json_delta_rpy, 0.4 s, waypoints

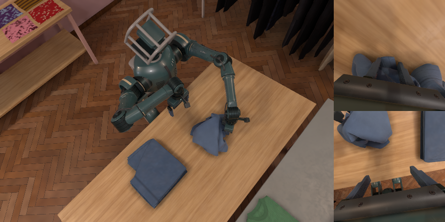R 331 -120 1031, 0 0 -100, 0 -100 0, 110. L 569 32 816, -1 0 -100, 41 -91 0, 46. Base. Camera 817 -534 2135, -41 28 -87, 72 68 -12

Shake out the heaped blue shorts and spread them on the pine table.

{"right": {"position": {"x": 0.1, "y": 0.1, "z": 0.0}}, "left": {"position": {"x": 0.0, "y": 0.0, "z": -2.0}, "rotation": {"roll": -0.1, "pitch": 0.0, "yaw": 0.0}, "grip": 0.36}, "base": {"forward": -0.4, "left": 0.2, "turn_left": 0.0}}
